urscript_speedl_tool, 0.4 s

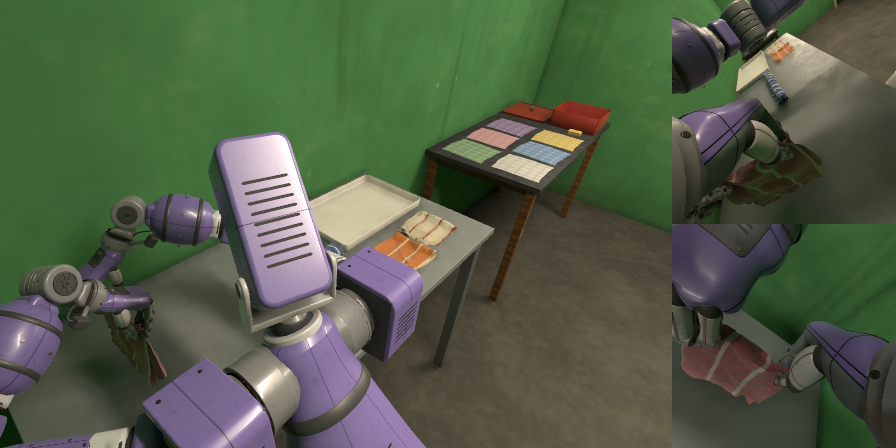R -490 684 655, 0 100 0, -65 0 -76, 0, tips 15 36 124, 21 50 125, 4 48 125, -13 47 122. L -385 683 575, 0 100 -1, -65 0 -76, 0, tips 15 -38 125, 22 -53 126, 3 -51 126, -12 -48 123. Base. Camera 1702, 3 56 83, 100 -5 0

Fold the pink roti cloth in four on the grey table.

speedl(in_tool([0.002, -0.020, 0.018, -0.08, 0.02, 0.00]), a=5) # right
rq_move(255) # right
set_thumb([0.000, 0.000, 0.000]) # right
set_index([0.000, 0.000, 0.000]) # right
set_middle([0.000, 0.000, 0.000]) # right
set_ring([0.000, 0.000, 0.000]) # right
speedl(in_tool([0.003, -0.020, 0.020, -0.07, 0.00, 0.00]), a=5) # left
rq_move(255) # left
set_thumb([0.000, 0.000, 0.000]) # left
set_index([0.000, 0.000, 0.000]) # left
set_middle([0.000, 0.000, 0.000]) # left
set_ring([0.000, 0.000, 0.000]) # left
set_base([0.000, 0.000, 0.000])
